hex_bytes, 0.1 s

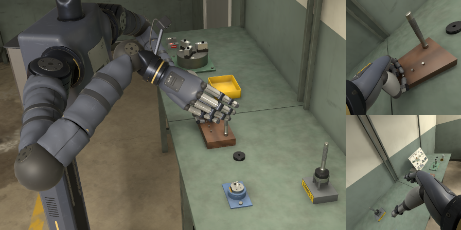R 78 516 909, 72 60 35, 46 -3 -89, 96, tips 15 -12 123, 21 106 124, 4 106 125, -13 107 122, -28 104 102. L 86 994 1534, 6 100 1, -98 6 -18, 5, tips 18 -32 106, 18 -61 108, 7 -43 74, -10 -40 66, -21 -39 59. Base. Camera 1023, -3 53 85, 100 5 0

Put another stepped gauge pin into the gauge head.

800800800800800800000800800800800800800800800800800800800800800800800800800800800800FDC7FE7CB80880582B801800800800800800800800800800800800800
